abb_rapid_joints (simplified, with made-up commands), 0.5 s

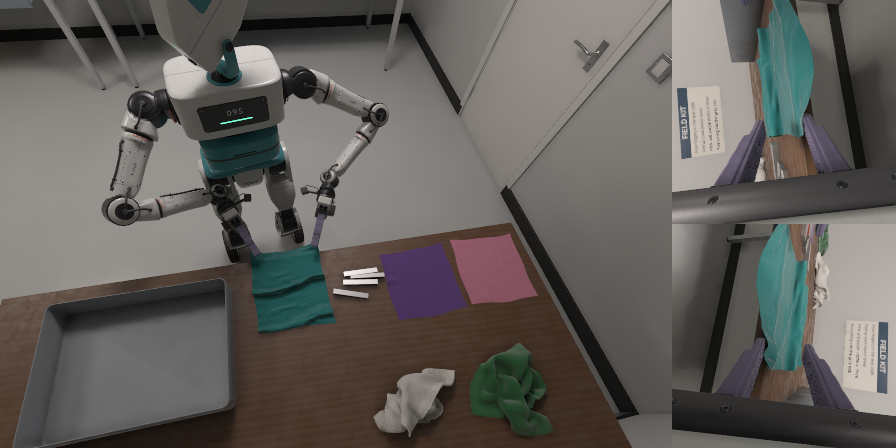R joints 61 33 -123 122 -36 -84 30, 446 -56 828, 91 29 -28, 31 -5 95, 53. L joints 25 62 -73 118 -53 -27 23, 478 143 827, 81 -51 -28, -30 5 -95, 52. Torso joints 347. Base. Camera 987 -40 1888, -46 23 -86, 35 93 6
T_ROB_R: MoveAbsJ [60.6,32.6,-123.4,121.6,-36.2,-83.8,29.8], v10, fine, tool0;
T_ROB_R: g_MoveTo 53.0;
T_ROB_L: MoveAbsJ [24.8,62.1,-73.1,117.9,-53.3,-27.2,23.0], v10, fine, tool0;
T_ROB_L: g_MoveTo 52.0;
Set_torso [346.5];
Set_base [0.0,0.0,0.0];

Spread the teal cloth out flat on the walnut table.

T_ROB_R: MoveAbsJ [62.5,33.7,-124.0,122.5,-35.3,-83.1,30.3], v30, fine, tool0;
T_ROB_R: g_MoveTo 42.0;
T_ROB_L: MoveAbsJ [25.7,62.3,-73.0,117.8,-52.0,-26.5,22.5], v20, fine, tool0;
T_ROB_L: g_MoveTo 41.9;
